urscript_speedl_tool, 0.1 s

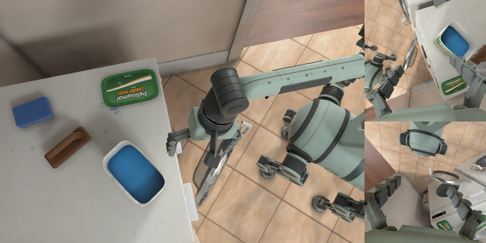R 424 663 328, 0 100 0, -54 0 -84, 116. L 37 665 110, -15 96 -23, -98 -18 -10, 116. Camera 1730, 0 97 26, 100 0 0

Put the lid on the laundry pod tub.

speedl(in_tool([0.000, 0.000, 0.000, 0.00, 0.00, 0.00]), a=5) # right
rq_move(0) # right
speedl(in_tool([-0.121, 0.083, 0.056, -0.18, 0.08, 0.63]), a=5) # left
rq_move(0) # left
